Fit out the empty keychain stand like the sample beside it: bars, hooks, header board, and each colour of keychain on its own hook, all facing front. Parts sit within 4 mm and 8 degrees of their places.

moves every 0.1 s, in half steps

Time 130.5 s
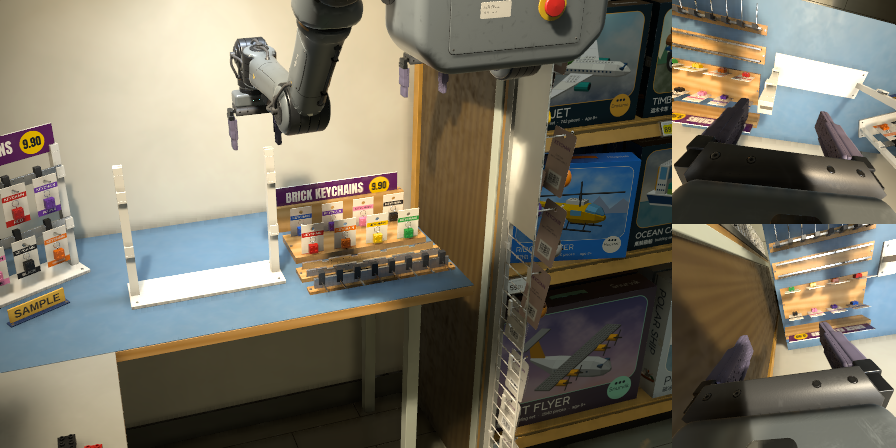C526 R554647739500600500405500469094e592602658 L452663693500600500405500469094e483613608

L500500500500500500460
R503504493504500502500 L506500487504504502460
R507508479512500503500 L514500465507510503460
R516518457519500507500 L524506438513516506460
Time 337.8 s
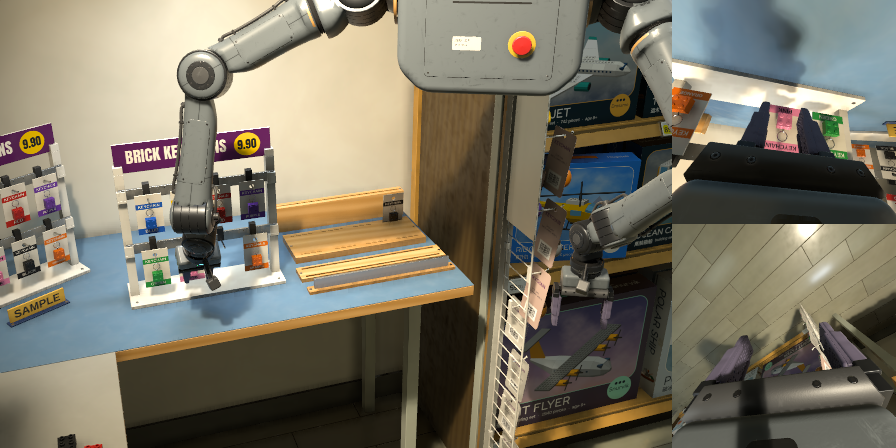C526 R632745623500600500401500516094e659626564 L418732659481579558405501468040e435604633

L597498491e502504503
L602498515
L602500532
L602502535
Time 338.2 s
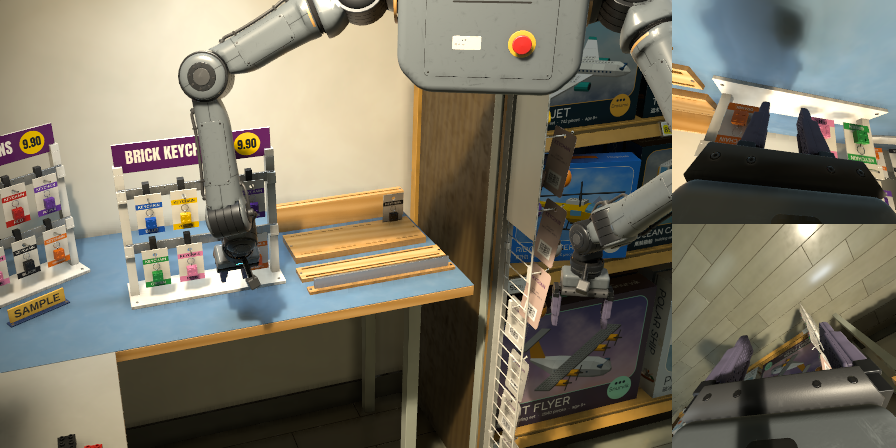C526 R632745623500600500401500516094e659626565 L440732660481579558405501467040e436605634

L602500535
L601498538
L600498536
L602500535500502500500e522538504
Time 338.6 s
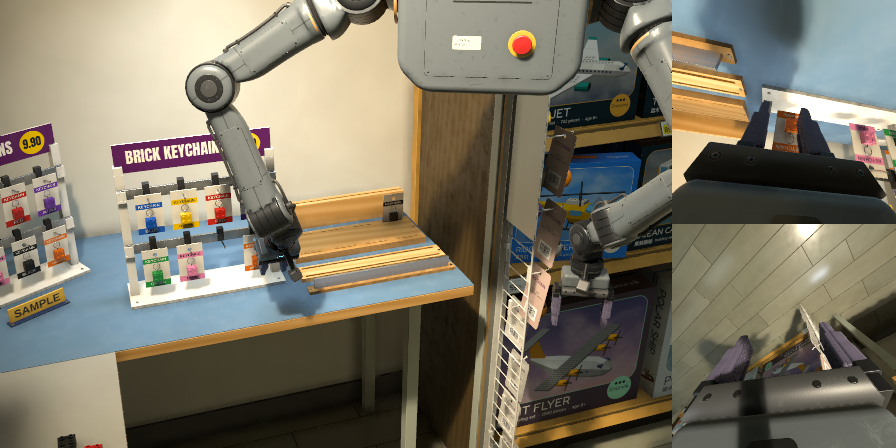C526 R632744623500600500401500516094e659626565 L462731668481579558405501468040e439611634

L603500537e526544506
L601500541500500500500
L596500547
L590502556
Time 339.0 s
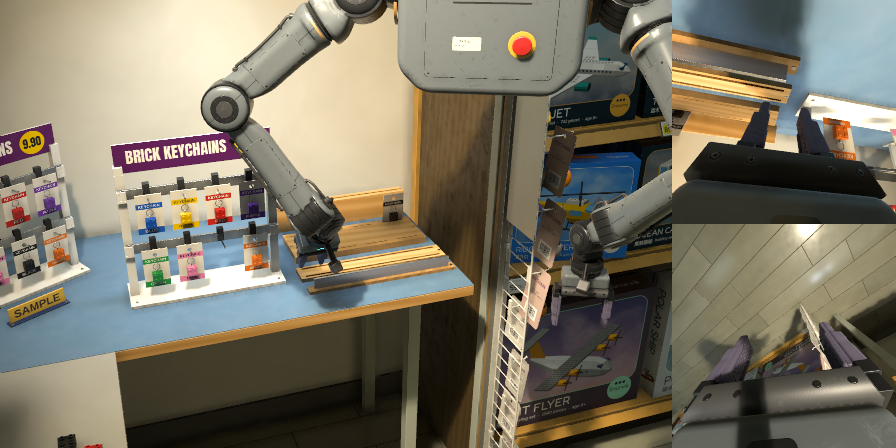C526 R632744623500600500401500516094e659626564 L484732677481580558405500468040e446621635

L581506567
L572508576
L565508584e539536533
L560506587e538534539
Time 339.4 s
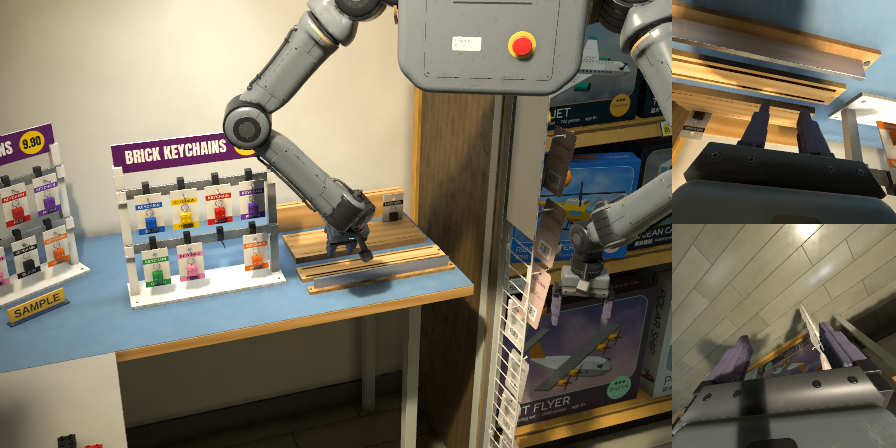C526 R632744623500600500401500516094e659626564 L499733691481579558405500468040e455630640

L559508588e541534537
L560508587
L562508589
L559508588
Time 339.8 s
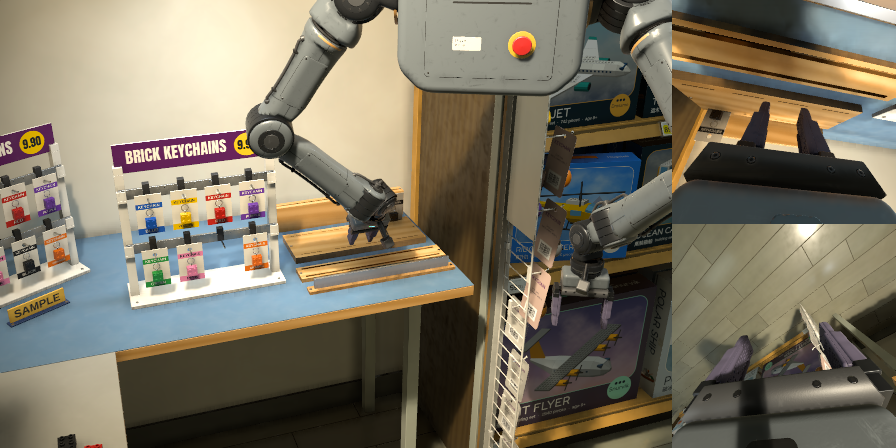C526 R632744623500600500401500516094e659626564 L514735714481579558405500468040e466638647

L559508588
L559508588e561524547
L560508587
L559508588
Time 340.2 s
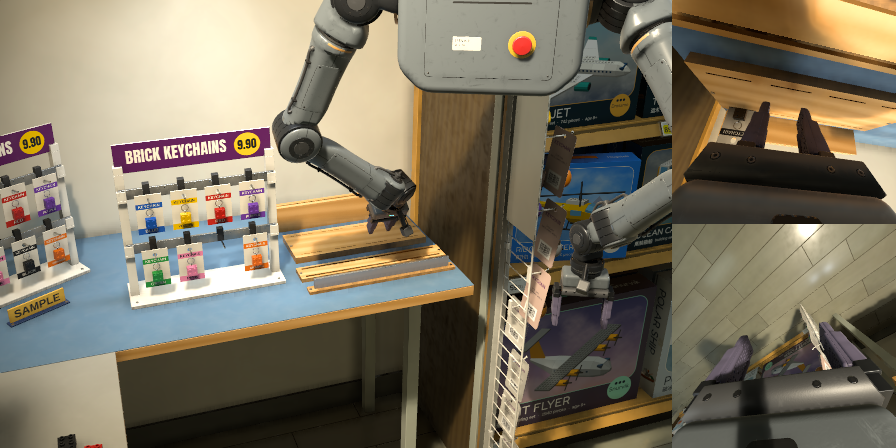C526 R632744623500600500401500516094e659626564 L527737733481579558405500468040e480644657

L558508584497502500500
L553506577
L541504560500500500500
L528504539
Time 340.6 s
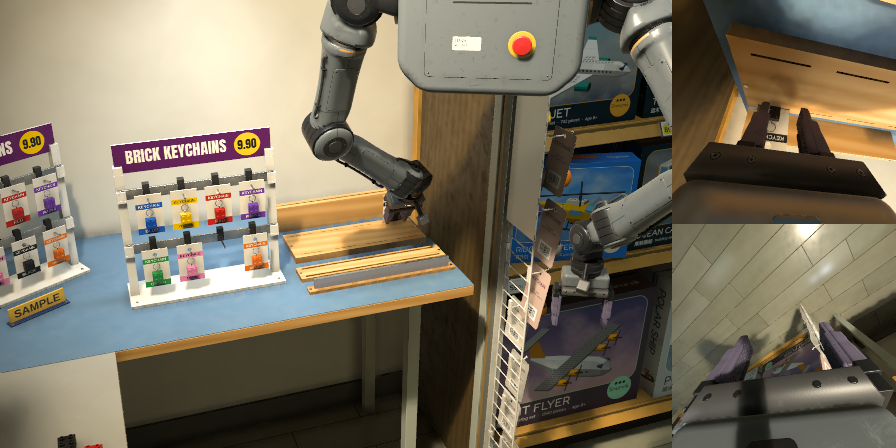C526 R632744623500600500401500516094e659626564 L539738750481580557405500468040e496646666

L513502518
hold
hold
hold
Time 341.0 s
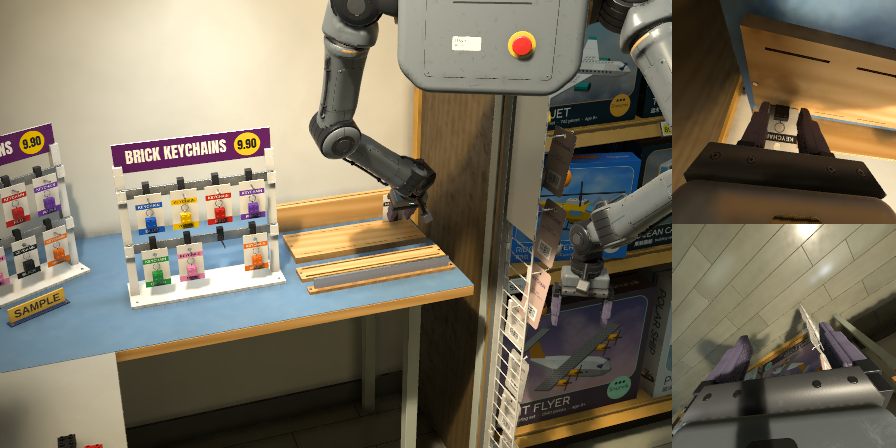C526 R632744623500600500401500516094e659626564 L540739752481580557405500468040e498646668

L497512512
L493524527
L492522530
L493516525
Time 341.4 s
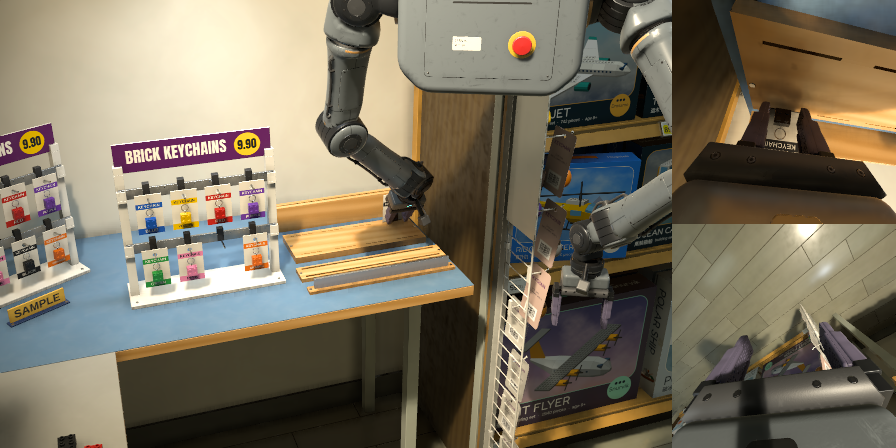C526 R632744623500600500401500516094e659626564 L539742757481580557405500468040e502646670

L494510512
hold
L500500500
hold
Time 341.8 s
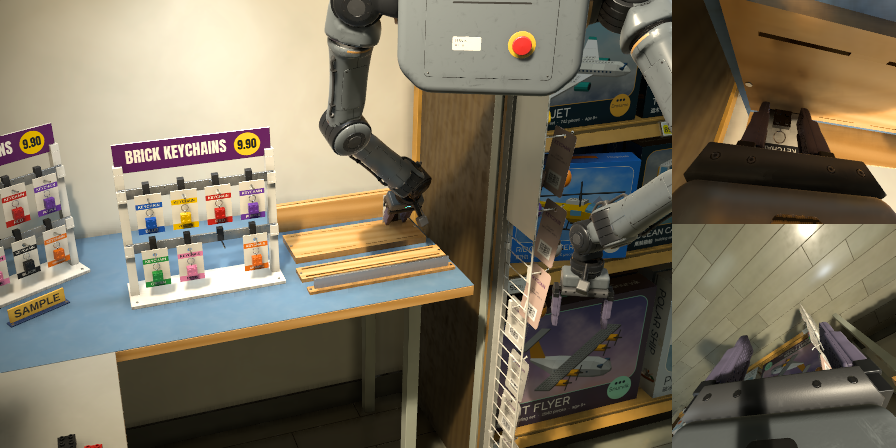C526 R632744623500600500401500516094e659626564 L538744759481580557405500468040e504646672

L501500502500500500478
hold
hold
hold
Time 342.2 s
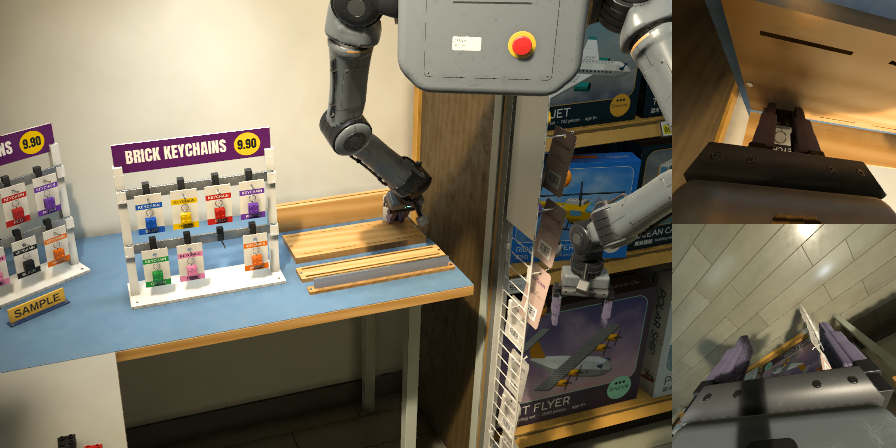C526 R632744623500600500401500516094e659626564 L539744759481580557405500468023e504646672

hold
hold
L500500497500500500494
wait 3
L499478498e476496500
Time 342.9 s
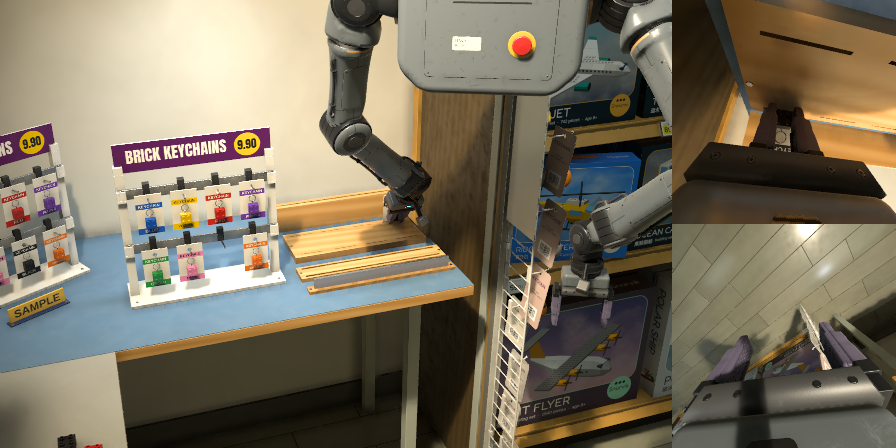C526 R632744623500600500401500516094e659626564 L539743759481580557405500468023e504646672

L498460494
L484460475
L470468452
L456480428
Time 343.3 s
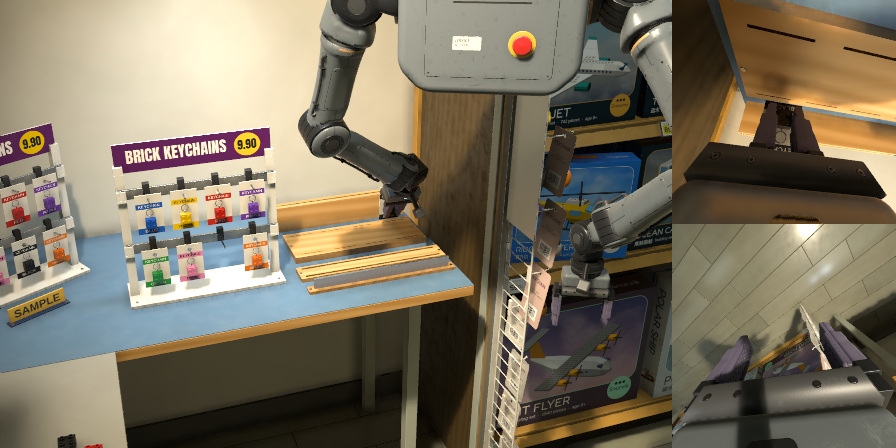C526 R632744623500600500401500516094e659626564 L534735751481580557405500468023e492645667

L446492415
L443496408e423484452
L443496408e427478457
L443496411e432478458
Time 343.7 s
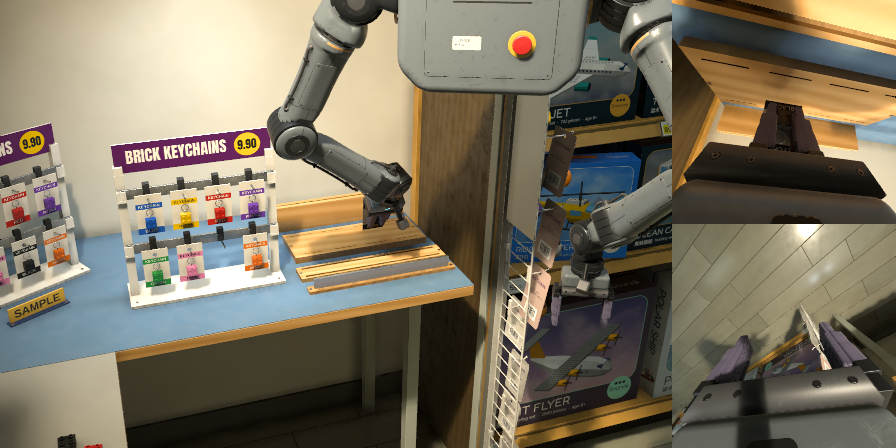C526 R632744623500600500401500516094e659626564 L522733731481580557405500468023e475642656

L444498409e440476457
L446496408e444472459
L446496408e447470461
L444496409e453470462
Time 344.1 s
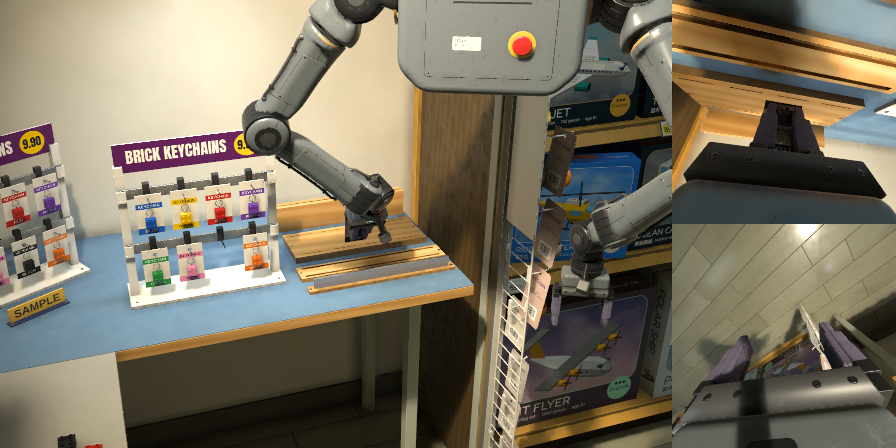C526 R632744623500600500401500516094e659626564 L510733711481580557405500469023e462636647

L444496409e457468464
L444496409e461468467
L446496411e464468467
L444498412e467468467
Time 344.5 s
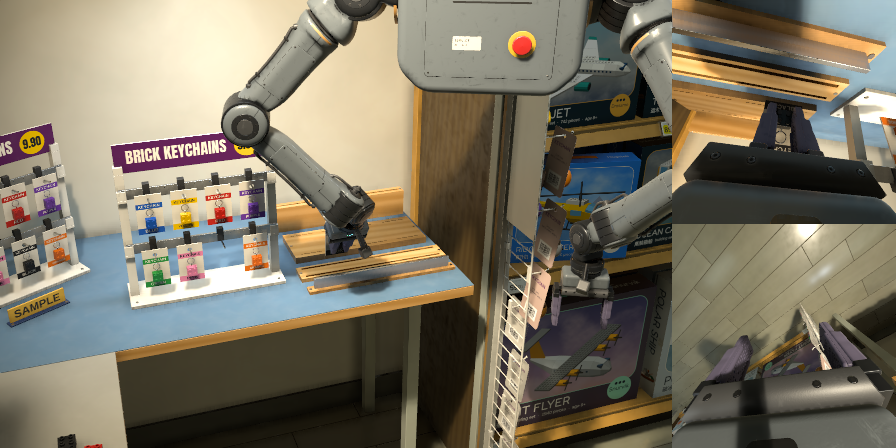C526 R632744623500600500401500516094e659626564 L498731691481580557405500468023e453629639

L441498415e469468471
L429498423e466462477
L418498434e465458486
L408500448
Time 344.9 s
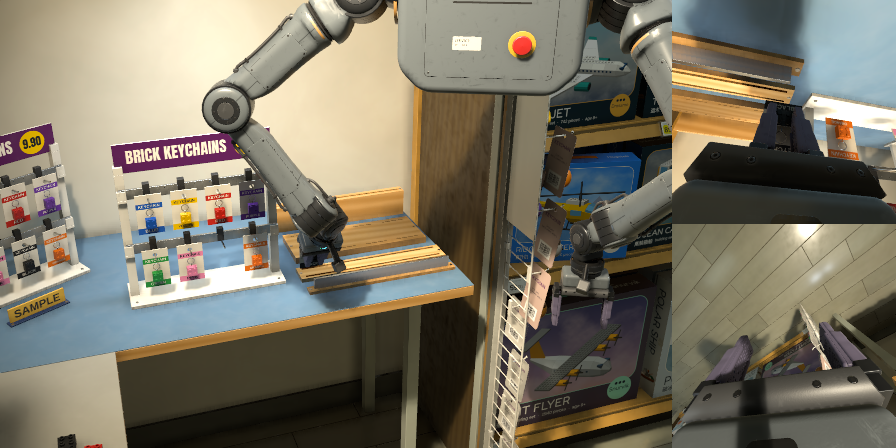C526 R632744623500600500401500516094e659626564 L484731676481580557405500468023e446620634

L404502459
L400504464
L399504467
L399502467
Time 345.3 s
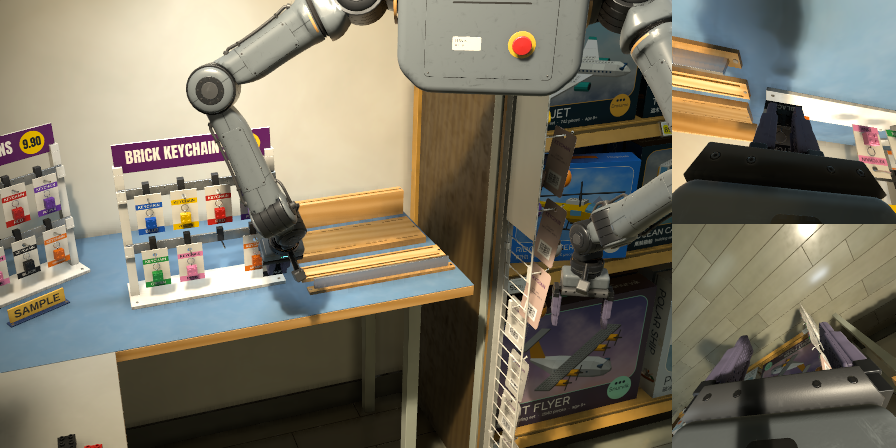C526 R632744623500600500401500516094e659626564 L459732666481580557405500468023e439611634

L399502467
L402502474
L409502484
L429502497e493488510
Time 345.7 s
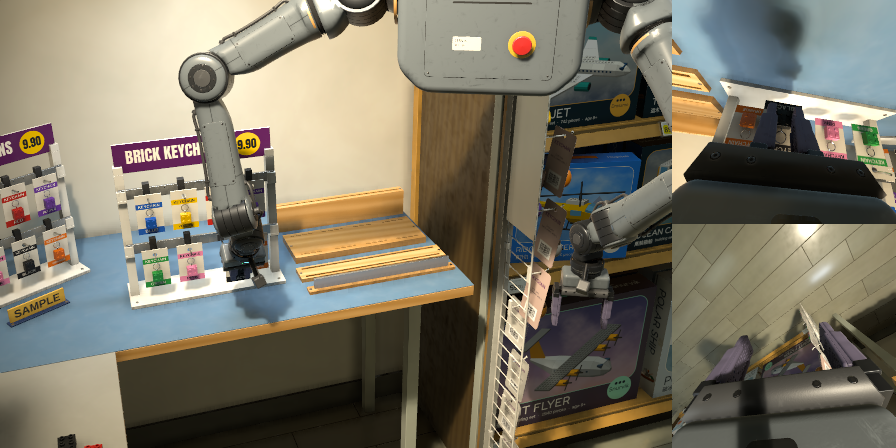C526 R632744623500600500401500516094e659626564 L440732661481580557405500468023e436605634

L453500507e497494512
L477500509
hold
hold
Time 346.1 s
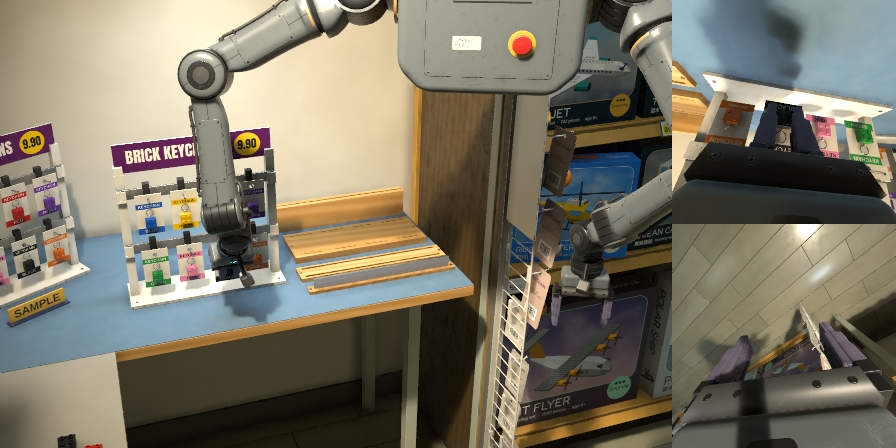C526 R632745623500600500401500516094e659626564 L434732662481580557405500468023e435604636

hold
hold
hold
L497498510
L494498519
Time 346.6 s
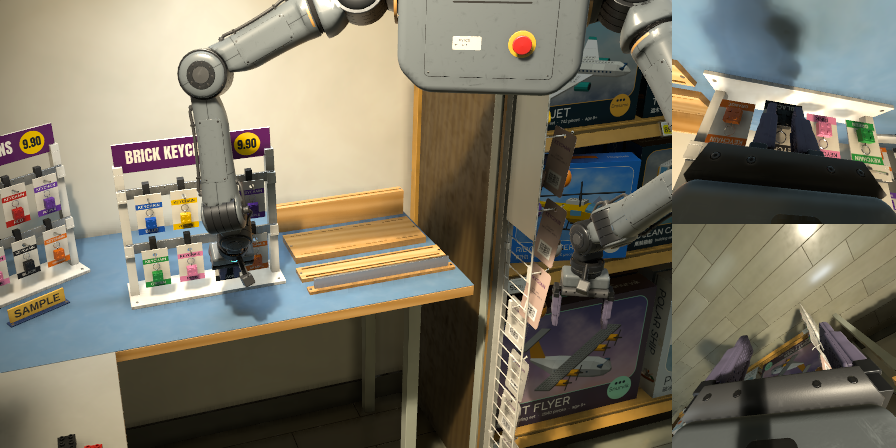C526 R632744623500600500401500516094e659626564 L433732664481580557405500468023e435604636

L492500526
L492504523
L492504523
L492504523
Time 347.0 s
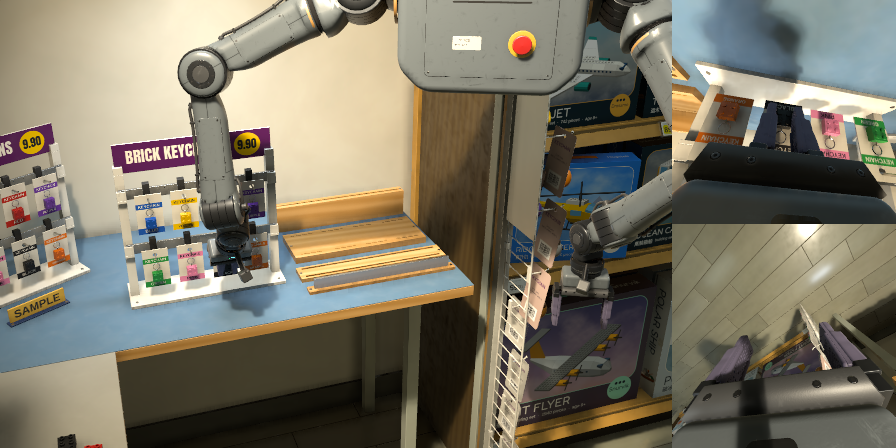C526 R632744623500600500401500516094e659626564 L432733669481580557405500468023e435603638

L494504522
L495504516
hold
hold
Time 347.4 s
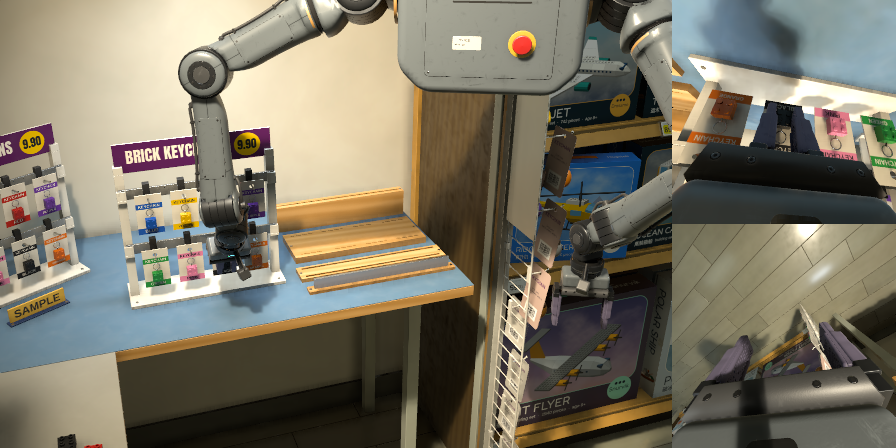C526 R632744623500600500401500516094e659626564 L431733672481580557405500468023e435604639

hold
L500500500500500500518
hold
hold
hold
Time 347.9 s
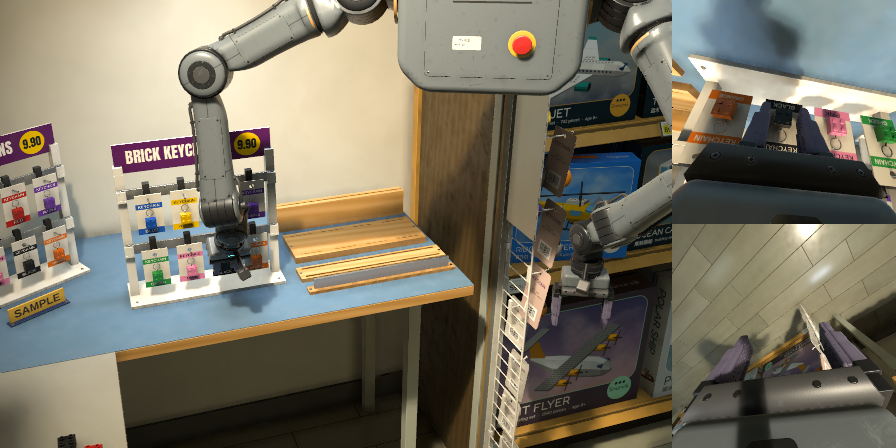C526 R632744623500600500401500516094e659626564 L431733672481580557405500468038e435604639

hold
hold
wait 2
L506496481
L513490461
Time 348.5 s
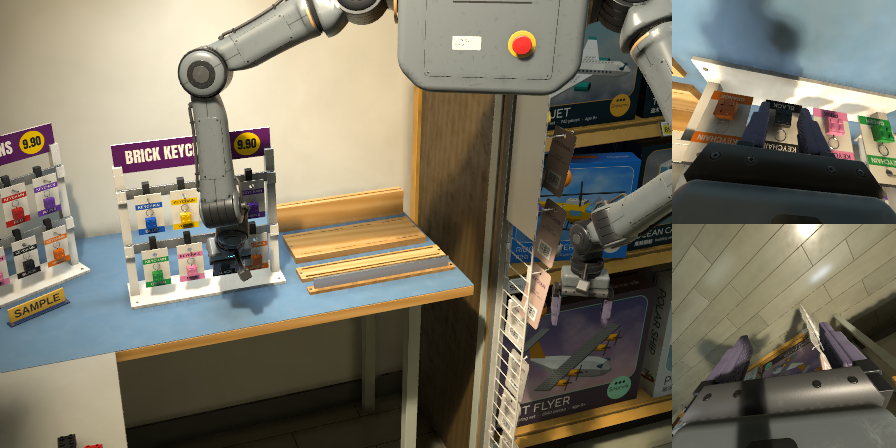C526 R632744623500600500401500516094e659626564 L432733669481580557405500468041e435603638

L520480439
L522468432
L521462430500500500500
L520464436
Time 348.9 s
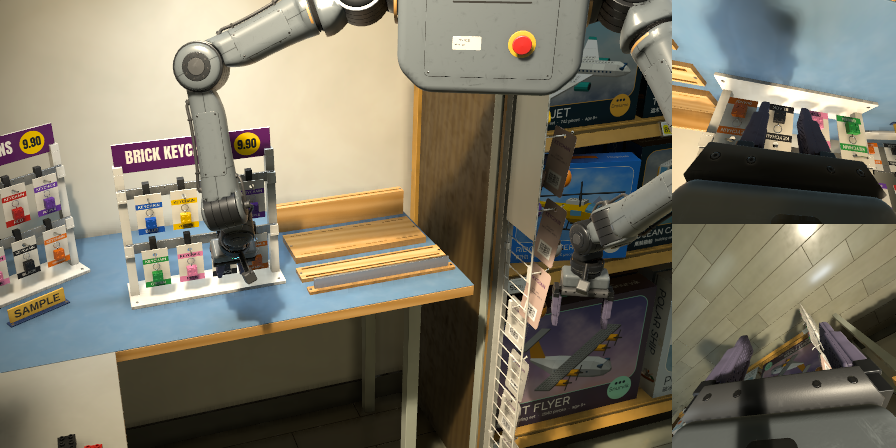C526 R632744623500600500401500516094e659626564 L436726655481580557405500468041e434600634

L518472450
L513482466
L505492484
L502498496
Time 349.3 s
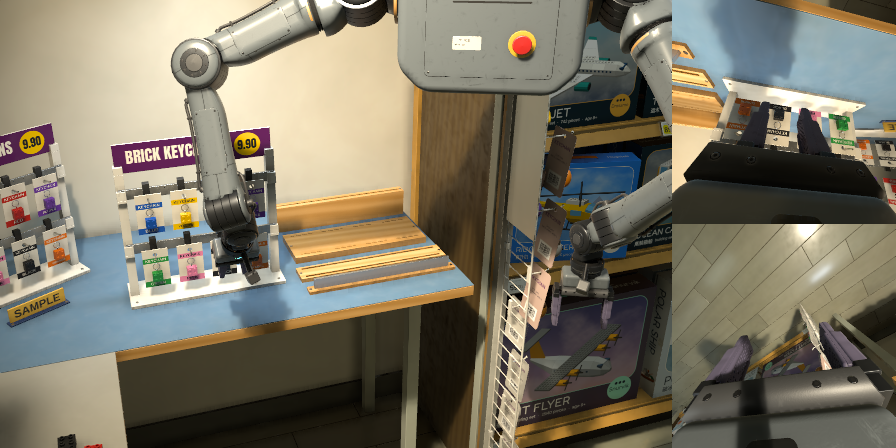C526 R632744623500600500401500516094e659626564 L439722648481580557405500468041e433599632

hold
hold
hold
hold
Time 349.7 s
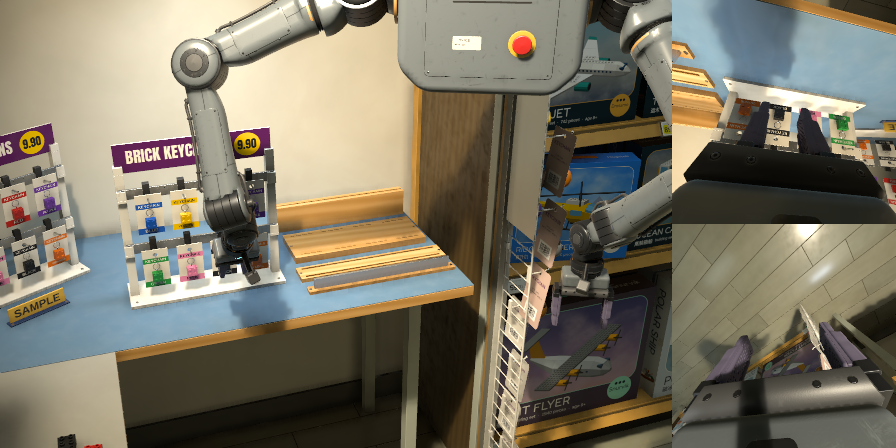C526 R632744623500600500401500516094e659626564 L439722648481580557405500468041e434599632

hold
hold
hold
hold
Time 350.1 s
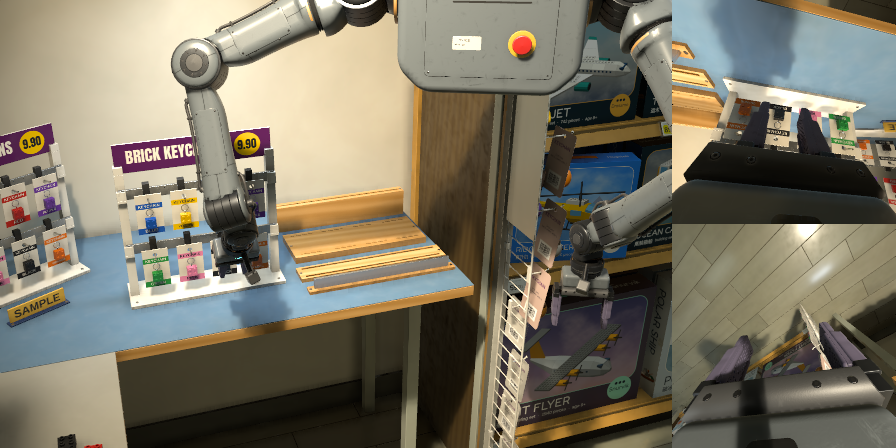C526 R632744623500600500401500516094e659626564 L439722648481580557405500468041e433599632

done
